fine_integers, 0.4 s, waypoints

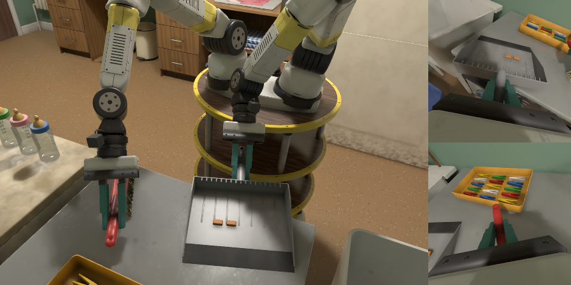R 817 -113 910, 60 36 -71, 51 -86 0, 22. L 543 83 896, 69 24 -69, 33 -94 0, 22. Camera 1152 246 1475, -74 -30 -60, -40 92 4
81703,-11312,91021,-26318,-7297,-10854,2177,54252,8273,89635,-27357,-4656,-11759,2180

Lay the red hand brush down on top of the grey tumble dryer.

81696,-11317,91121,-26340,-7312,-10817,0,53234,8444,88488,-26995,-5877,-11120,0
